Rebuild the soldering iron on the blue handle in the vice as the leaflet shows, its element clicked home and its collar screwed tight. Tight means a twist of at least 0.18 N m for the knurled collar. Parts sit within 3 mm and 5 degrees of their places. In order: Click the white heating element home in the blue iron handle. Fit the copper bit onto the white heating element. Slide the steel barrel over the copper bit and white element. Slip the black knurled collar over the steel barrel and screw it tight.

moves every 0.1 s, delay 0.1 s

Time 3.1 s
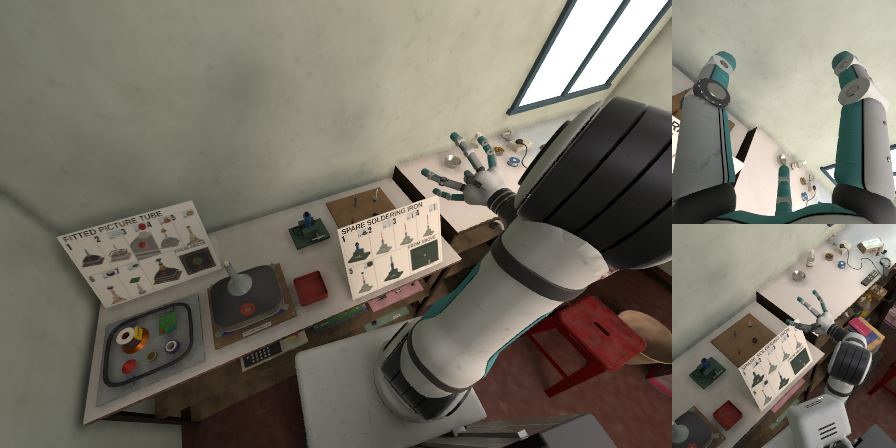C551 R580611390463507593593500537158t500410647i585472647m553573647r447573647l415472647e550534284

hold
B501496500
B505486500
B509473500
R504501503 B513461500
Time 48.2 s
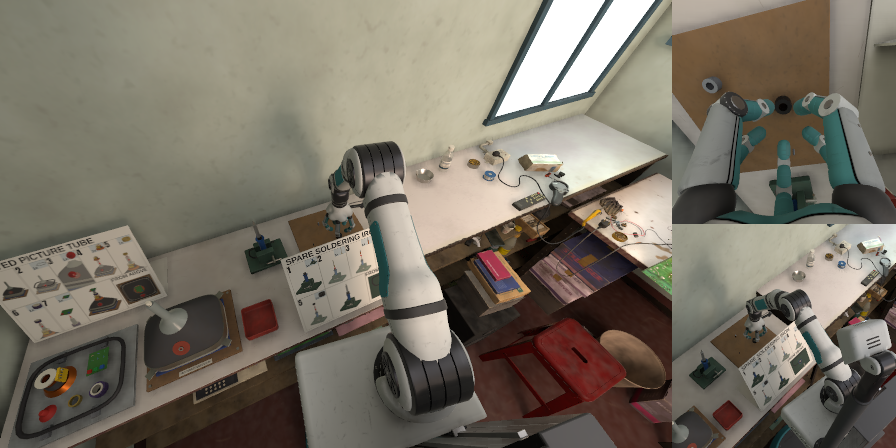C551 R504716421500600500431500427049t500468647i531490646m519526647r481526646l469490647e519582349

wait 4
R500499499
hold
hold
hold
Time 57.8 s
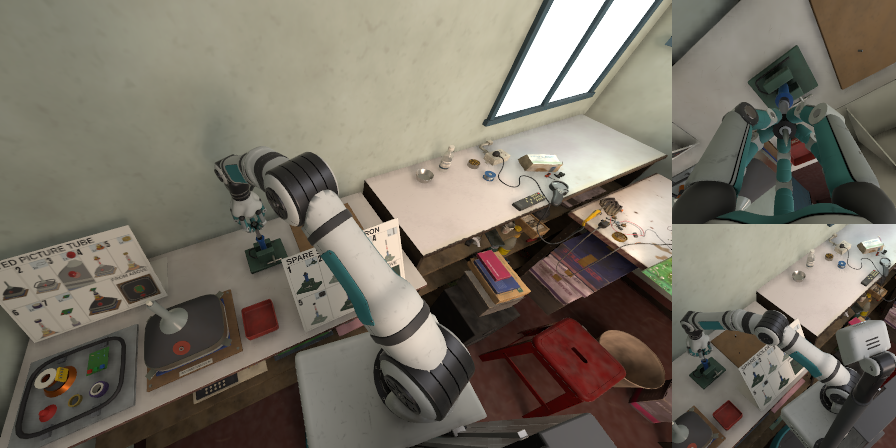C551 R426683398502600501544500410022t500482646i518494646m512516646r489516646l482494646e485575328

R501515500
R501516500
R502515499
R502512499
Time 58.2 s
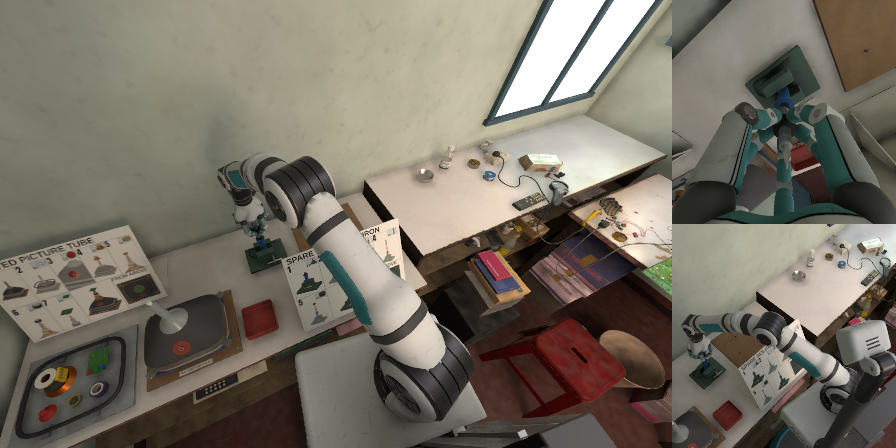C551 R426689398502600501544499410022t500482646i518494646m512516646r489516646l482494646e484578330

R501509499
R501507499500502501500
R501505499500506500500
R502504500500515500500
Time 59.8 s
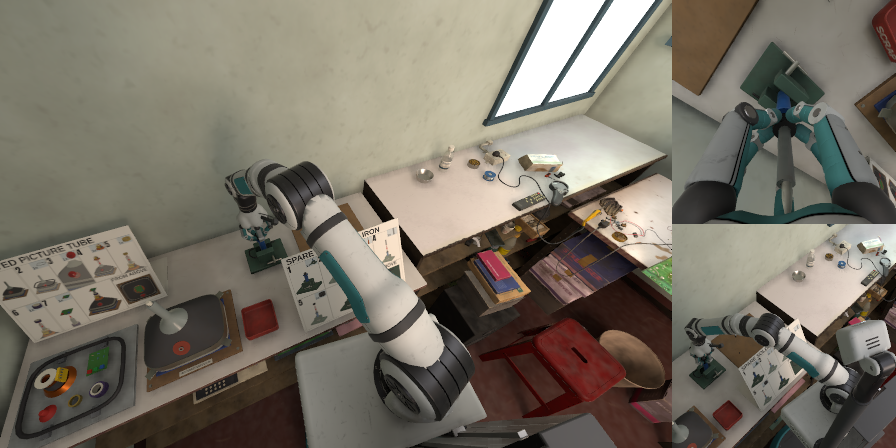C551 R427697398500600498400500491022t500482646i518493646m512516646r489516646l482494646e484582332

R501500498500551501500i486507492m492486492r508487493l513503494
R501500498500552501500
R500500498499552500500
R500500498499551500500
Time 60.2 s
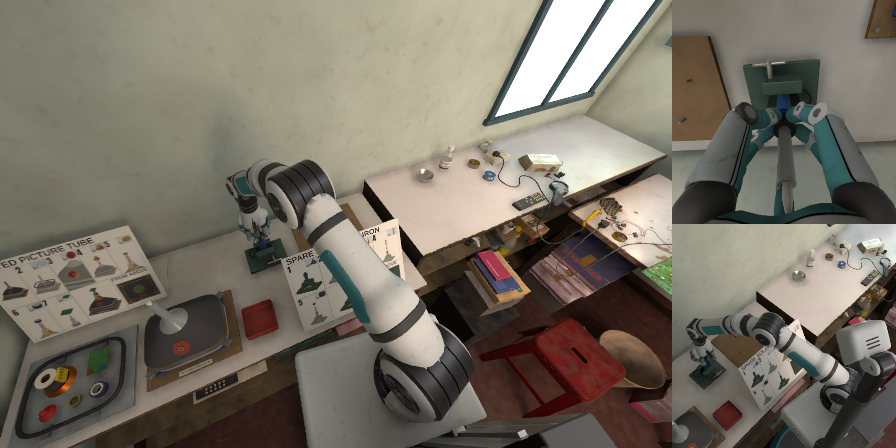C551 R427697398498600499423499564022t500482646i518494646m512516646r489516646l482494646e484581332

R500500498500551500500
R500500498500552501500
R500500499500552501500
R500500499500551500500
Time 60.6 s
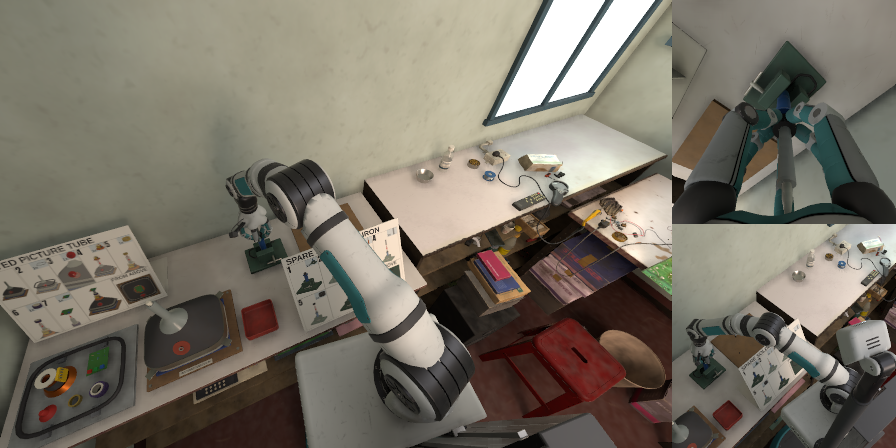C551 R427698398498600500490500600022t500482646i518494646m512516646r489516647l482494646e484581331

R499500499500551500500i487508492r508487492
R499500499500551500500
R500500499500552501500
R500500499501552501500
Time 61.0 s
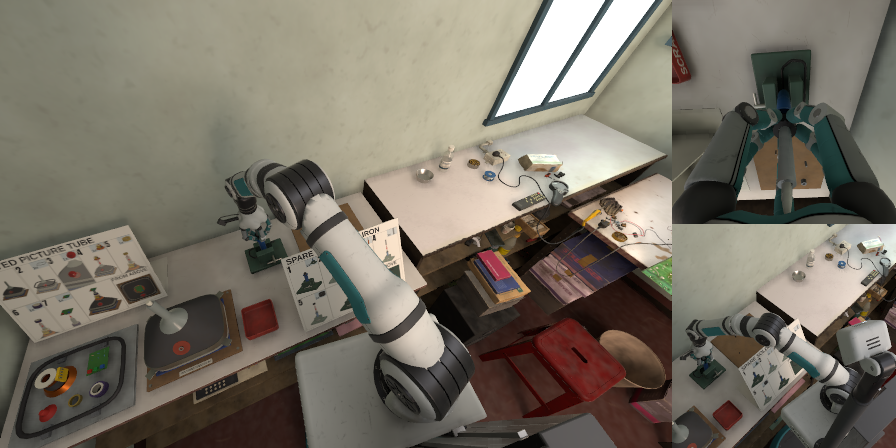C551 R426698398499600501563500578022t500482646i518494646m512516646r489516646l482494646e483581331

R500500500501551500500
R500500500500551500500
R500500500500552500500
R500500500500550500500
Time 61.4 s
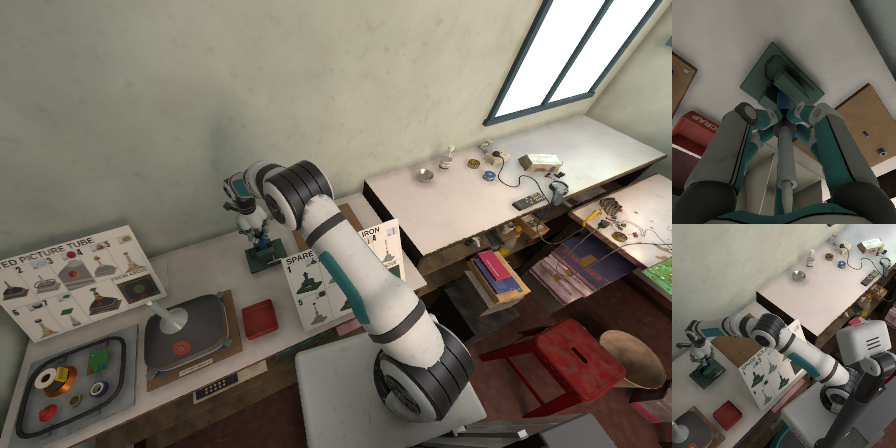C551 R426698398501600502599499510022t500482646i518494646m512516646r489516646l482494646e483581331

R501500500501542500500
R501500500501531500500
R501500500500517501500
R501500500500506501500
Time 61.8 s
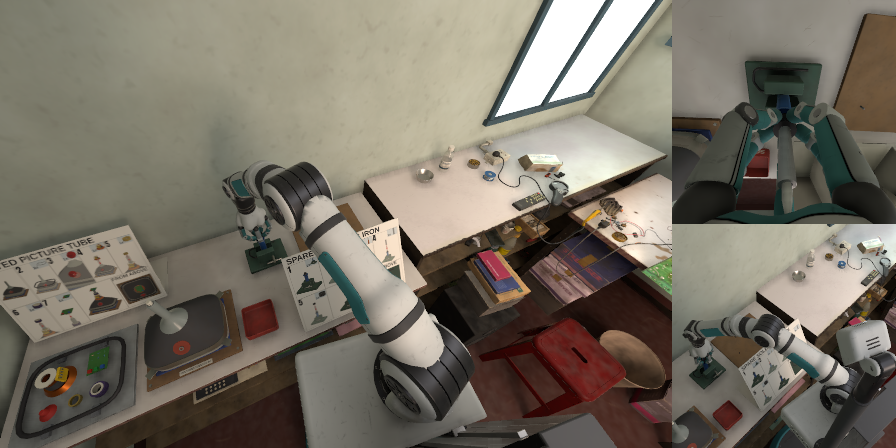C551 R426698398502600501586499450022t500482646i518494646m512516646r489516646l482494646e483582331

Rm491487492r507486492
hold
Rt500508496i490505494m493490494r506490494l510502495
R501500499501498500500t500503498i496502498m498496498r502497498l503501498
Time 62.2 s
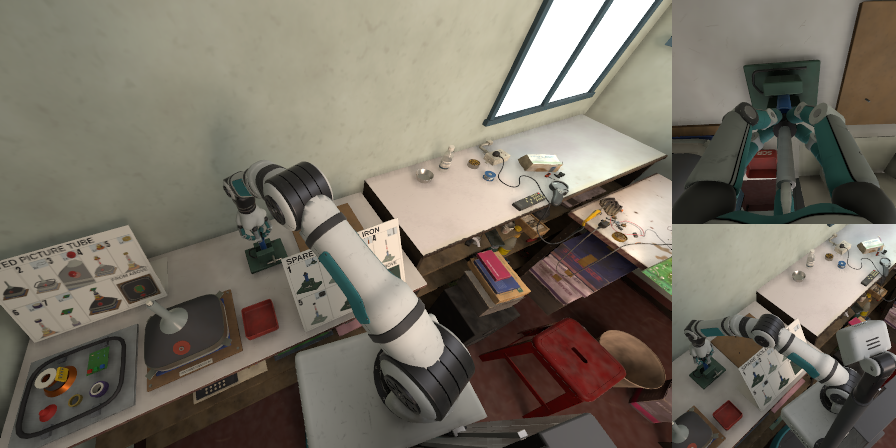C551 R426698398501600501583500445022t500482646i518494646m511517646r489516646l482494646e483582331

R501500499501497500500t500499500i500499500m501500500r500501500l499500500
R501500500500495500500i501500500
R501500500500492500500t500499500i501500500m501500500r500501500
R501500499500485500500m501500500l499500500
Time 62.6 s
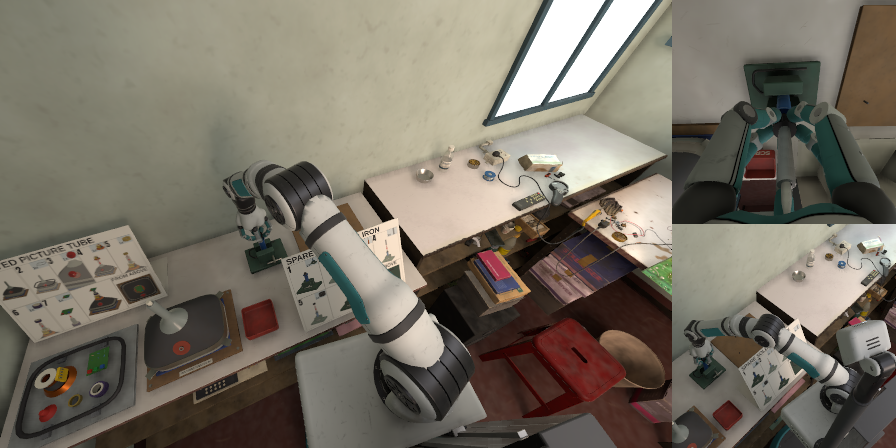C551 R426698398501600501585500448026t500480647i519494646m512518647r488517647l481493647e483582331

R501499499500475500500t500497500i503499500m502502500r499502500l497499500
R501498499500463500500t500493500i505498500m504505500r497505500l494498500
R501498500500454500500t500494500i505498500m503504500r496505500
R501499500500451500500t500497500i503499500m501502500r498503500l497499500
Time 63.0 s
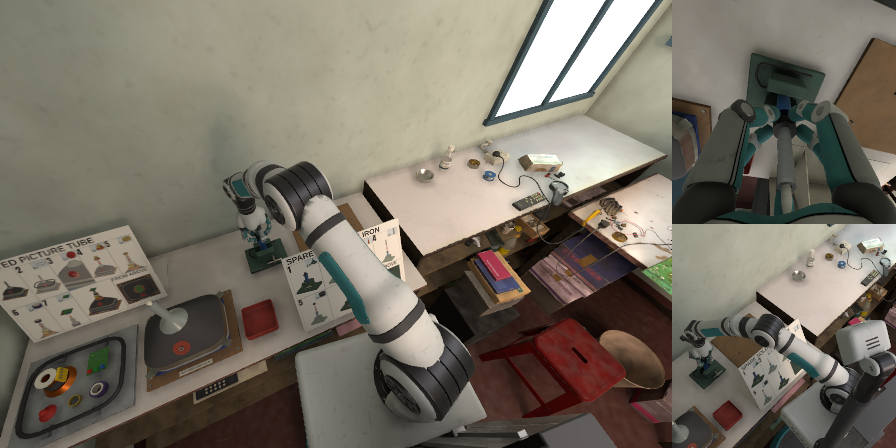C551 R426698398501600502598499482032t500477647i522493646m514520647r486519647l478493647e483582331

R501499499500450501500r499500500
R502498499500449501500
R502498500500449500500
R501499500500450500500
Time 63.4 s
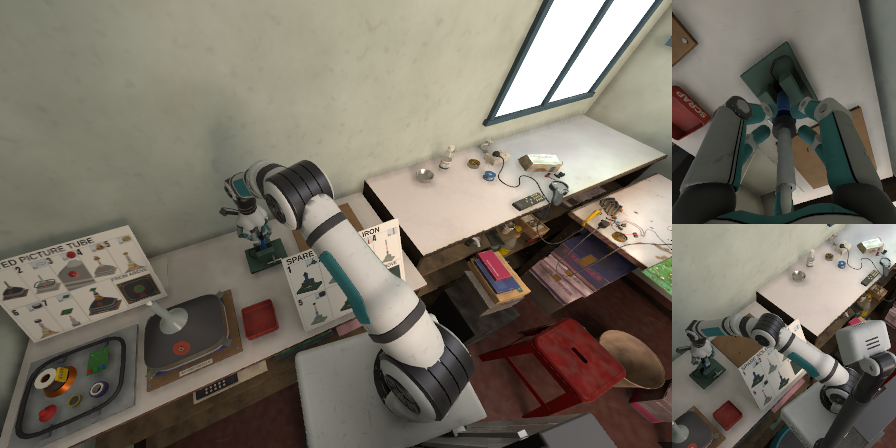C551 R426698398499600502584500555038t500474647i525492646m516522647r484522647l475492647e484581331

R501499499500450500500
R501498499500450500500
R501498499500450500500
R502499500500449500500
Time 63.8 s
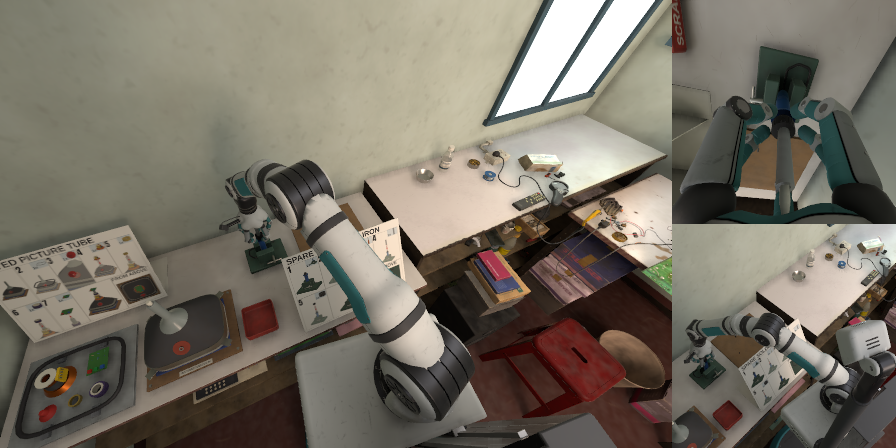C551 R426698398498600501522500597037t500474647i525492646m516522647r484521647l475492647e484581331

R502499500500449499500
R501499499500450499500
R501499499500450500500
R501499499500449500500
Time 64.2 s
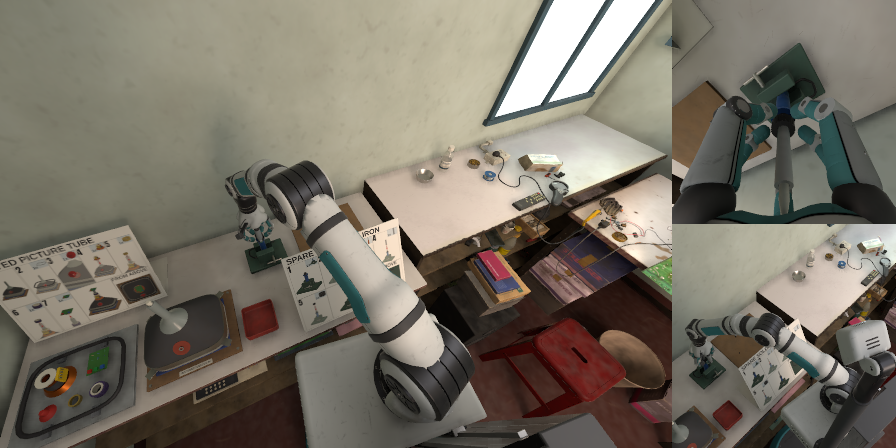C551 R426698398499600500448500586037t500474647i525492646m516522647r484521647l475492647e484582332

R501499499500448500500
R501499499500447500500
R502499499500447500500
R502499499501447500500
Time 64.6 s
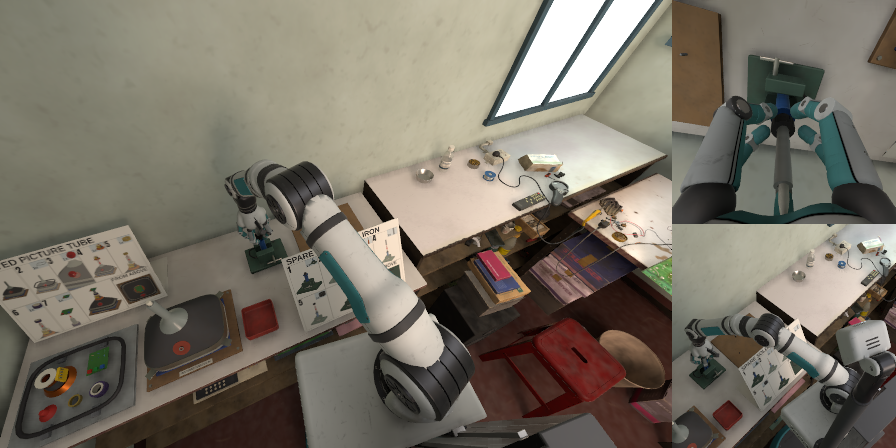C551 R426698398500600499403500523037t500474647i525492646m516522647r484521647l475492647e484582332

R501499499501447500500
R501498499500447500500
R501499499500447500500
R501499499500447500500
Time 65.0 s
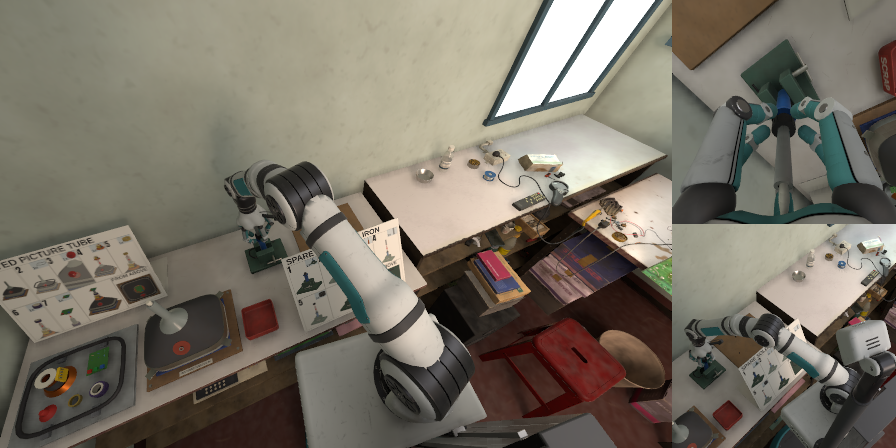C551 R426698398500600499416500446037t500474647i525492646m516522647r484521647l475492647e483582332

R501499499500447500500
R501498499500448501500
R502498499500449501500
R502498499500452500500
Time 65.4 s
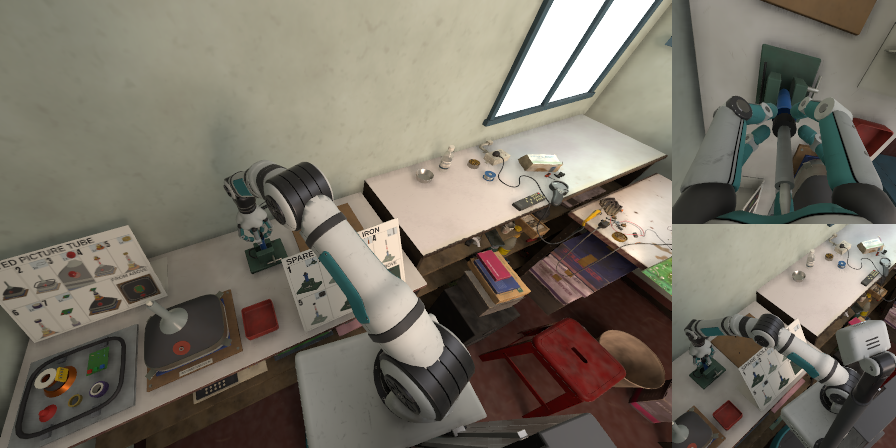C551 R426698398500600500480500402037t500474647i525492646m516522647r484521647l475492647e483582331

R501499500500460500500
R501499499500471501500
R502499499500486501500
R502499499501496500500
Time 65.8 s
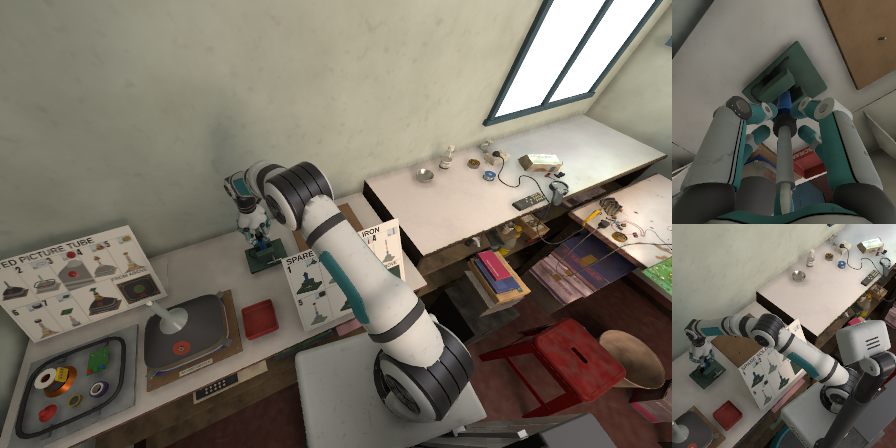C551 R427698398500600500540500408037t500474647i525492646m516522647r484521647l475492647e484582331

R501499500
hold
Rt500502500i498500500m498497500r502498500l502501500
R501499499500502500500t500506500i495502500m496495500r504495500l505502500
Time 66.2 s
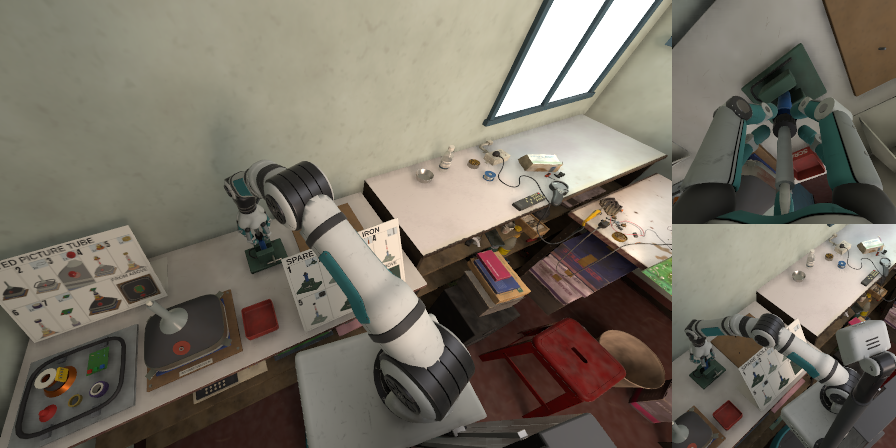C551 R426698398500600500543500410037t500474647i525492646m516522647r484521647l475492647e483582331

R501499499500503500500t500505500i492503500r503496500
R501499499500505500500t500505500i495501500m497495500r503496500l505502500
R502498499500509501500t500505500m497495500r504496500l505502500
R501499499500516501500t500503500i498501499m499498499r502498500l503501500
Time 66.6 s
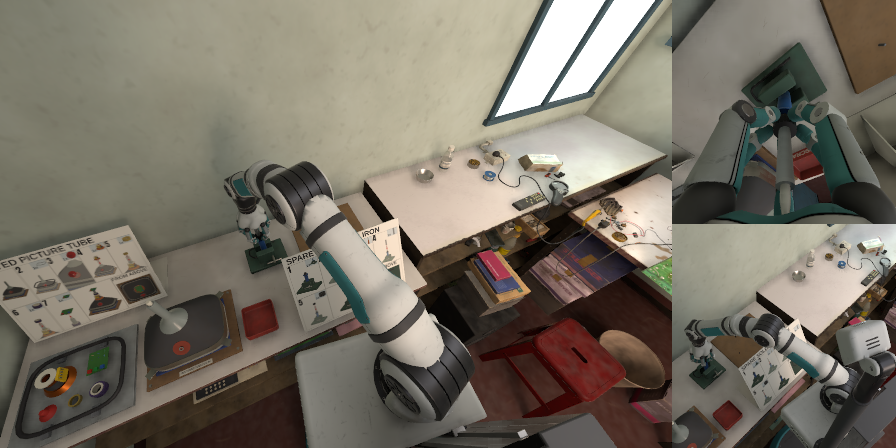C551 R426698398500600500539500408026t500479647i520493647m512518647r487517647l480493647e483582331

R501499499500526500500t500504498i493503497m496494496r503495497l505501497
R501499499500538500500t500507496i488505494m492491493r505491494l509502494
R501499499500547500500t500507495m492490493l510503494
R501498499500550500500t500507496i488506494r506491495
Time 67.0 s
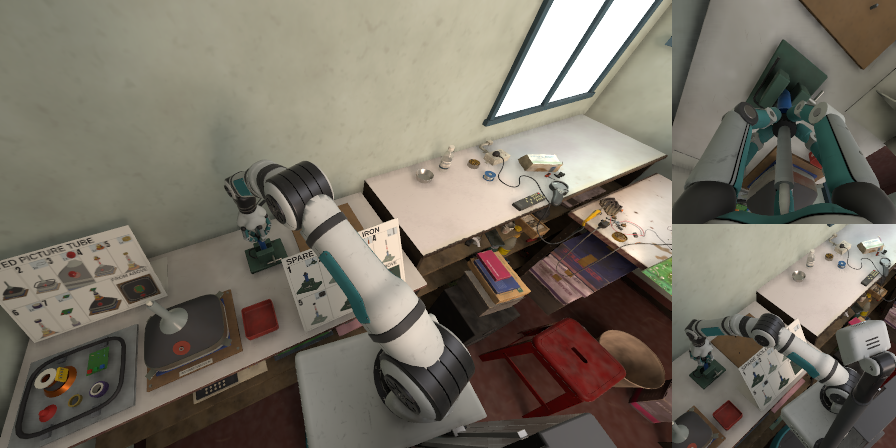C551 R427698398500600500501500400023t500481647i519493647m512516647r489516647l482494646e483582331

R501498499500551500500t500509495i486506492m492489493r507490493l512504494
R501498499500551500500t500510495i485507491m491488492r508488492l513505493
R501498499500551501500
R501498499500551501500
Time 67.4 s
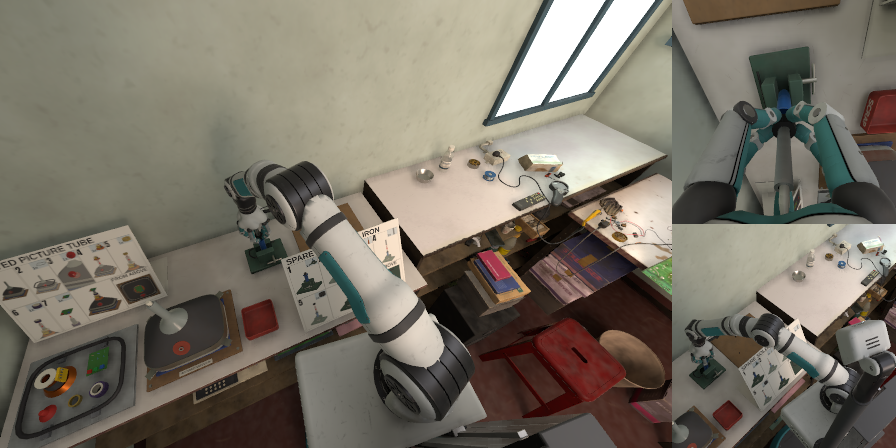C551 R427698398500600500431500428022t500481646i518493646m511516646r489515646l482494646e483582331

R501498499500551500500i486507492
R501498499500551500500
R501498499500551500500
R501498499500551500500
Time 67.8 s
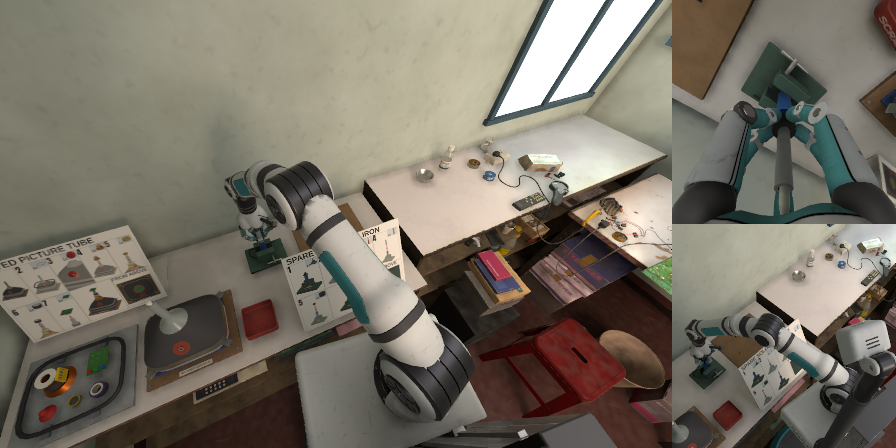C551 R427698398500600500400500497022t500481646i518493646m511516646r489515646l482494646e483582331

R501498499500550500500
R501498499500550501500
R501498499500551501500
R500498499500551500500
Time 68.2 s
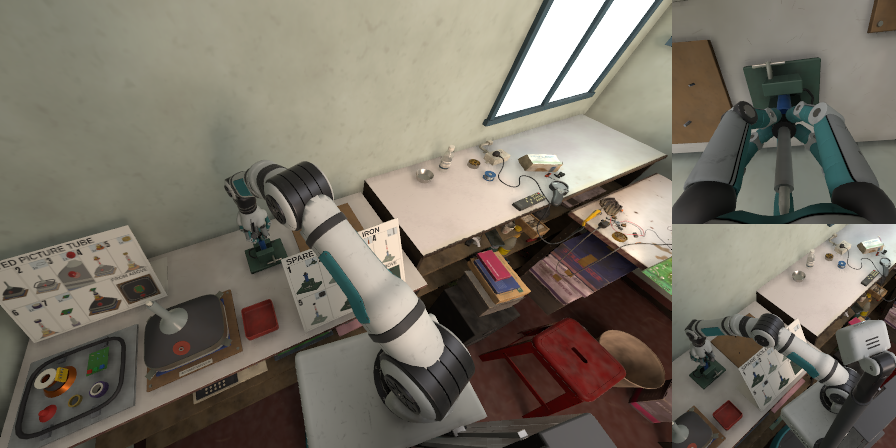C551 R427698398500600500426500567022t500481646i518493646m511516646r488515646l482494646e483582331

R500498499500551500500
R501498499500551500500i486507492m493488493
R501498499500551500500
R501498499500551500500
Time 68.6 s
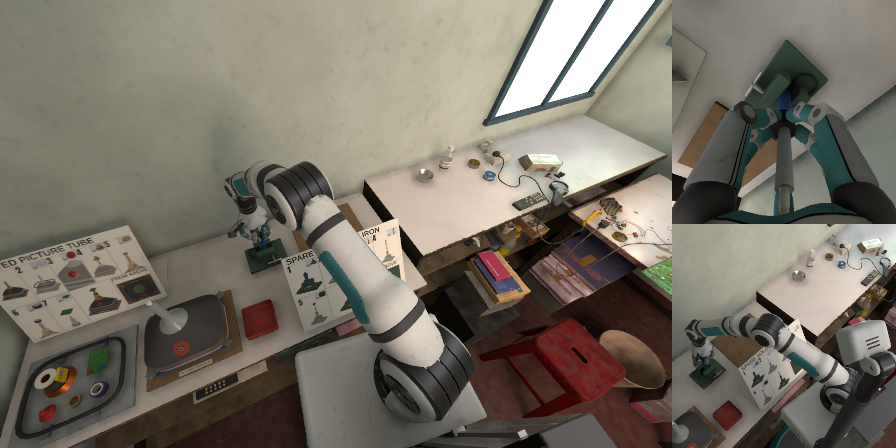C551 R427698398500600500494500600022t500481646i518494646m511516646r488515646l482494646e483582331

R501498499501551501500
R501498499501550501500
R501498499500550500500
R501498499500551500500
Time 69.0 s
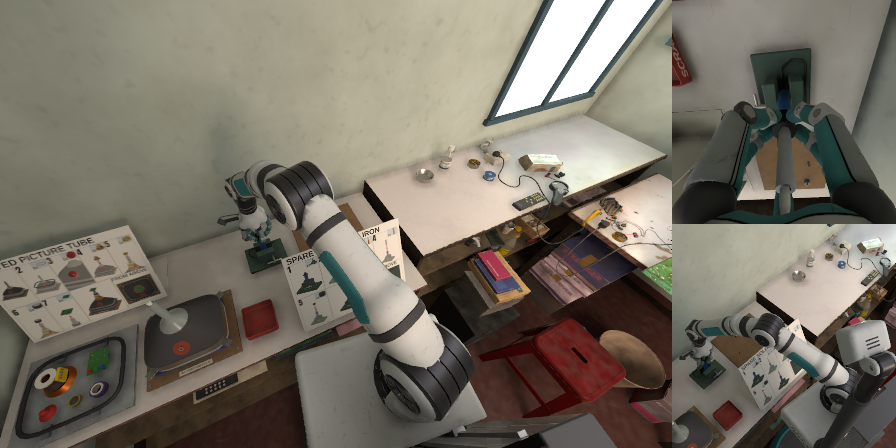C551 R427698398500600500565500576022t500481646i518494646m511516646r488516646l482494646e484582331

R501498499500551500500
R501498499500551500500
R501498499500551500500
R501498499500550500500
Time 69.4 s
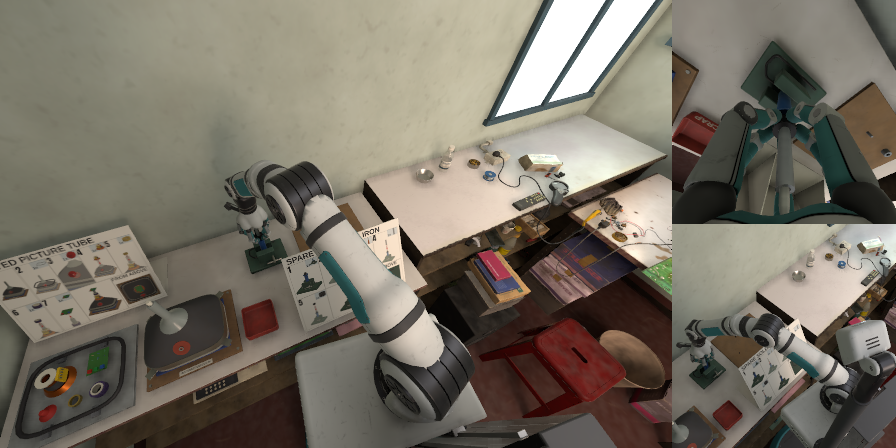C551 R427698398500600500600500509022t500481646i518494646m511516646r489516646l482494646e483582331

R501498499500542500500
R501498499500532500500
R501498499500519500500
hold
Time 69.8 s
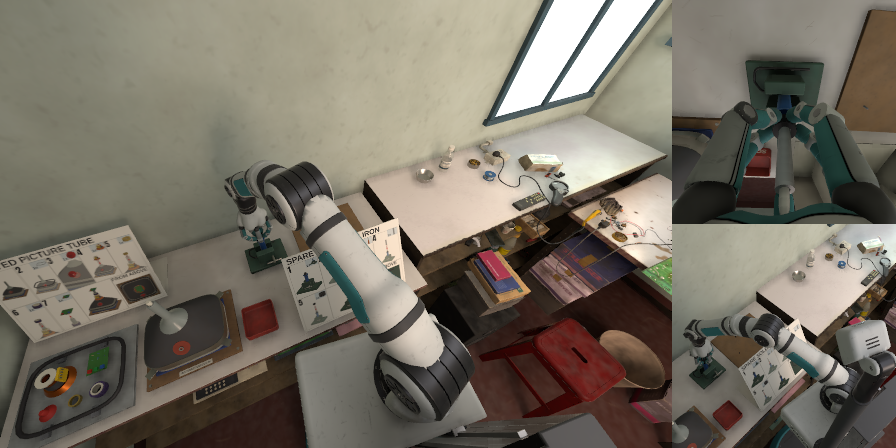C551 R427698398500600500585500448022t500481646i518494646m511516647r489516646l482494646e483582331

Rt500508496i488507493m494489494r507489493l511504494
Rt500506497i490506495m495491495r505491495l508504495
Rt500505497i492505496m496492496r504493496l507503496
Rt500502499i497502499m498497499r502497499l503501499
R501498499501498501500t500500499i499500500m499500500r500500499l500499500
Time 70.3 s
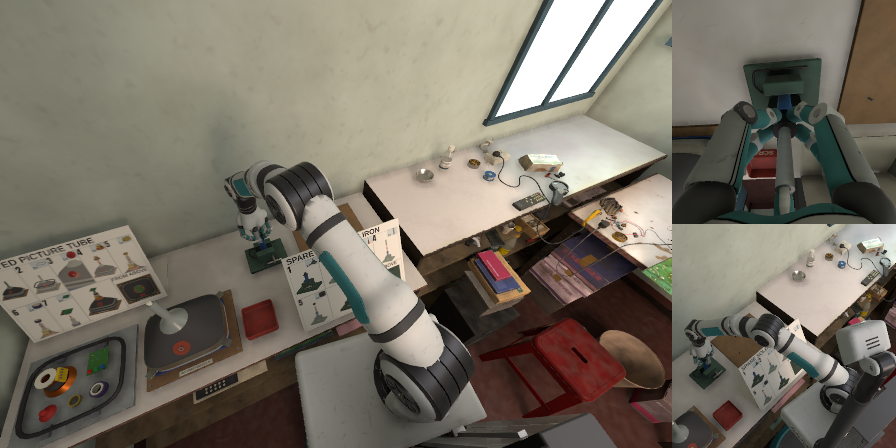C551 R427698398500600500582499443023t500481646i519494647m512516647r488516646l482494646e483582331

R501498499500496501500t500499500i500500499m500500499r500501500
R501499499500493500500i500500499m500500499l499500500
R501499499500486500500t500499500i500500499m501500499r499501500
R501499499500477500500t500497500i502499500m502502500r498502500l497500500
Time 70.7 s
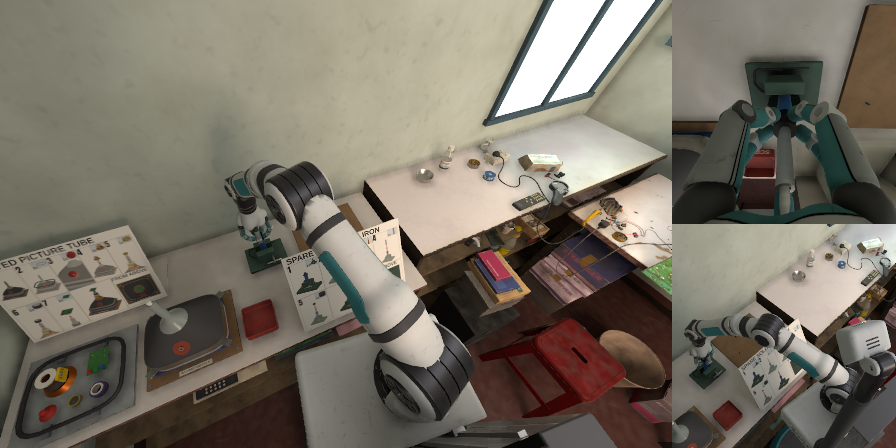C551 R426698398500600500587500451026t500480646i520493647m512518647r488517647l481493646e483582331

R502499500500465500500t500495500i505498500m504504500r497504500l495499500
R502499500500455500500
R501499499500451500500i503499500m502502500l497499500
R501498499500450500500t500499500l498499500
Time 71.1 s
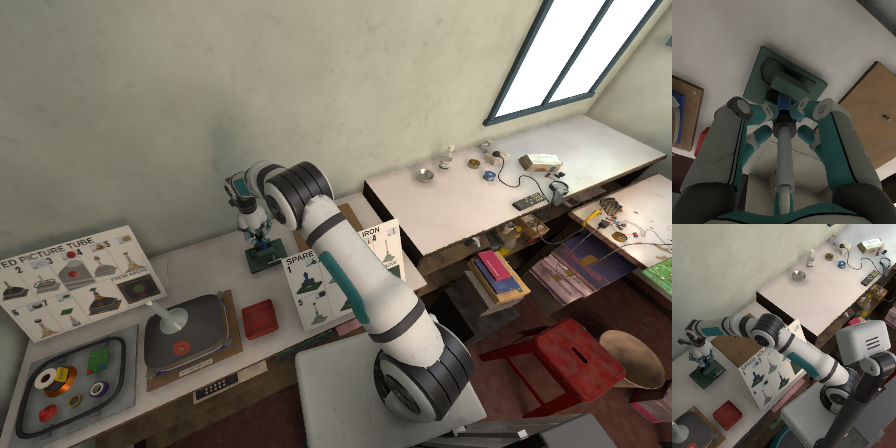C551 R427698398500600500600500506036t500475646i525492647m516522647r485520647l476493646e483582331

R501498499500449500500
R502499499500449500500
R502499499500449500500
R501499500500449501500
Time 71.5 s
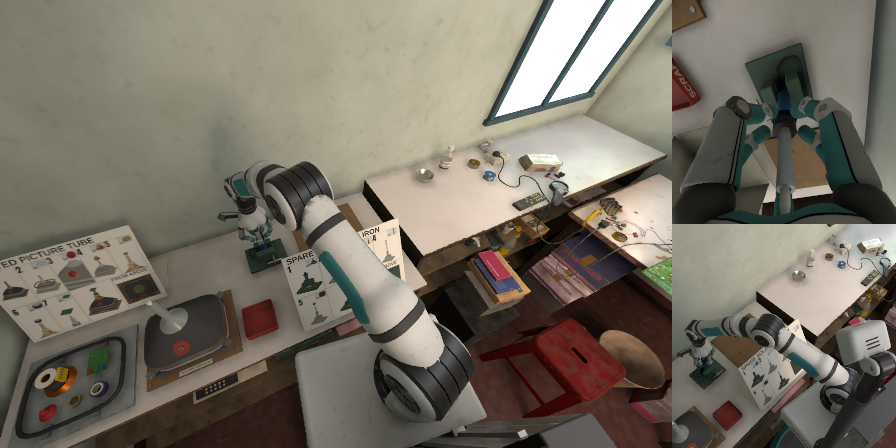C551 R427698398500600500568500574037t500474646i525492647m516522647r485521647l475492646e483582331

R501499500500449500500
R501499499500450500500
R501498499500450500500
R502498499500449500500
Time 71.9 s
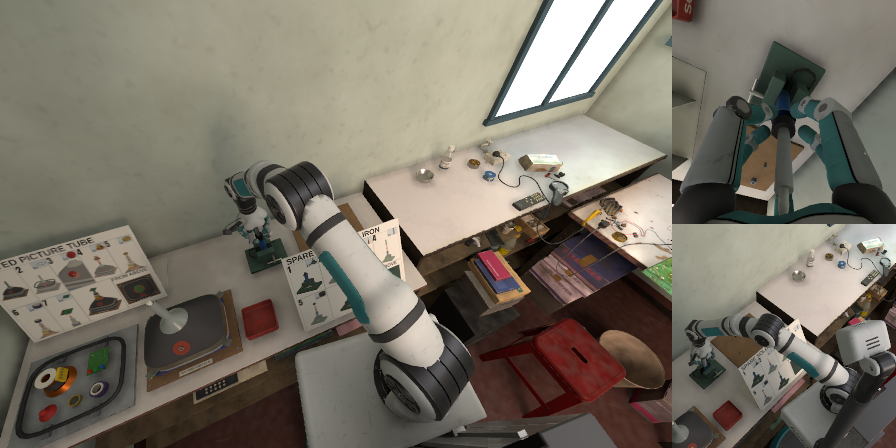C551 R426698398500600500497500600037t500474646i525492647m516522647r485521647l475492646e483582331

R502499499500449500500
R501499500500449500500
R501499500500449500500
R501499499500450500500
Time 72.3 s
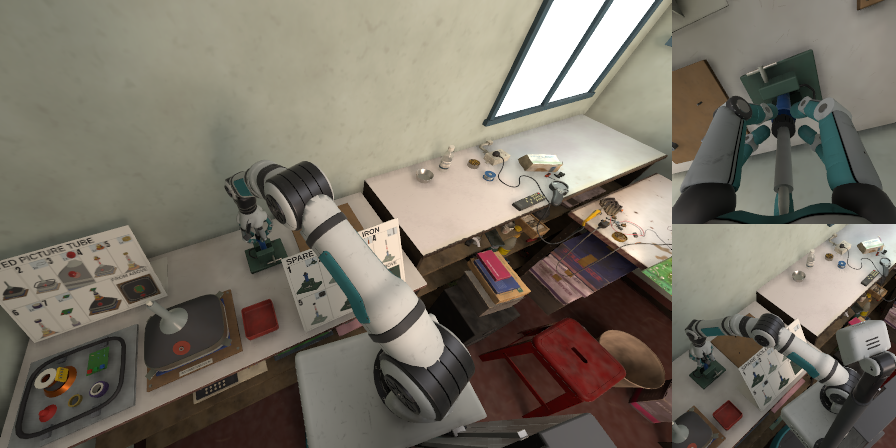C551 R426698398500600500428500569037t500474646i525492647m516522647r485521647l475492646e483582331

R501499499500450500500
R501498499500449500500
R501498499500449500500
R501499499500449500500
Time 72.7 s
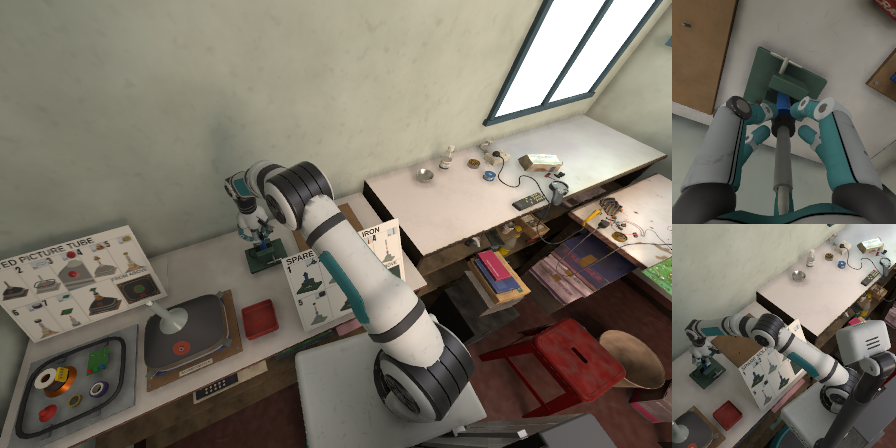C551 R426698398500600500400500499037t500474646i525492647m516522647r485521647l475492646e483582332

R501499499500449500500
R502499499500450500500
R502498499500450500500
R501498499500449500500
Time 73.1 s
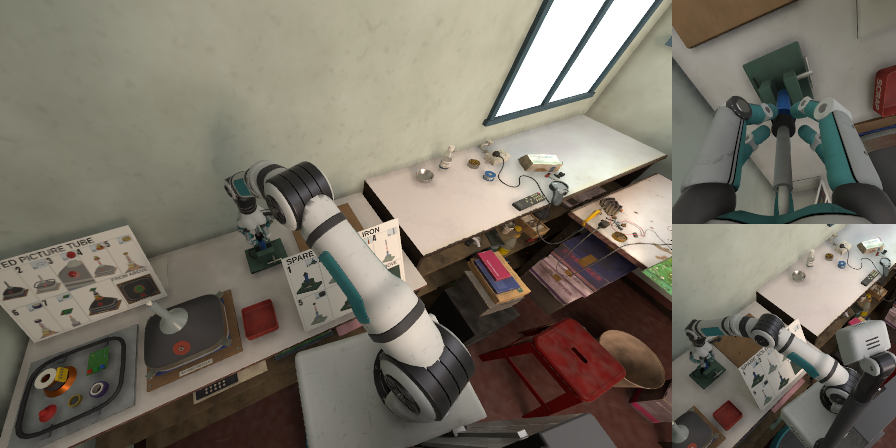C551 R427698398500600500429500430037t500474646i525492647m516522647r485521647l475492646e483582332

R501499500500449501500
R501499500500449501500
R502499499501450500500
R501499499501455500500
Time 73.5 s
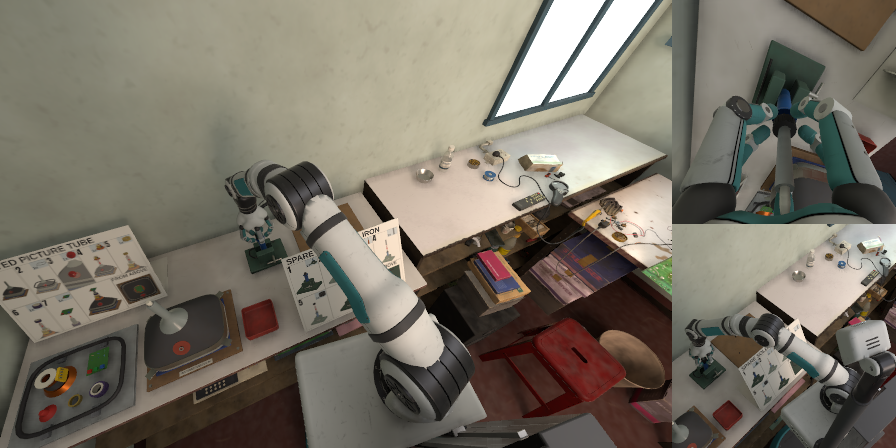C551 R427698398500600500498500400037t500474646i525492647m516522647r485521647l475492646e483582332

R501499499500464500500
R501499499500477500500
hold
hold
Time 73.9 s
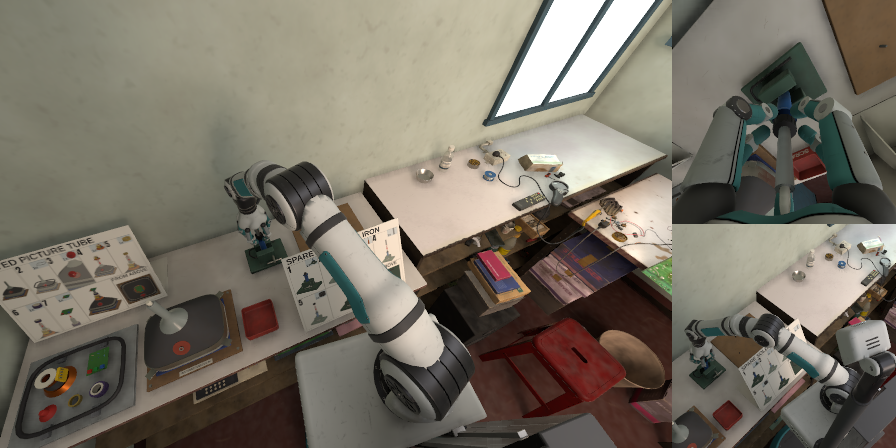C551 R426698398500600500543500410037t500474646i525492647m516522647r485521647l475492646e483582331

Ri499501500m499499500
R502498500500501500500t500503500i496502500m497496500r502497500l503501500
R502498500500502500500t500506500i495502500m495494500r503496500l506502500
R501499499500504500500t500507501i495502500m497495500r503496500l509503500
R501499499500508501500t500504501i495502500m496495500r503496500l505501500
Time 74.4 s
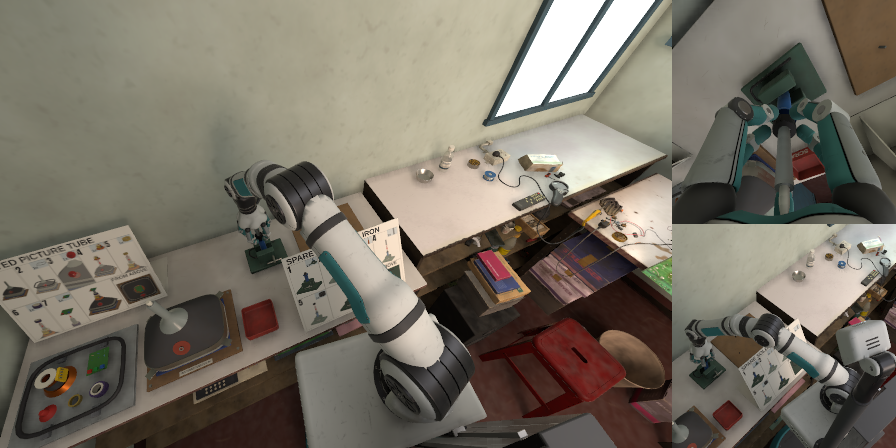C551 R427698398500600500541500409031t500477646i522493647m514519647r486519647l477493647e483582331

R501499499500515501500t500501500i497501500m499499500r503496500l505502500
R501499499500524500500t500503499i496501498m497496498r502498499l503501499
R501499499500536500500t500507496i491503495m493492494r505493495l509503495
R501500499500546500500t500511495i486505492m490488492r507489493l514504492
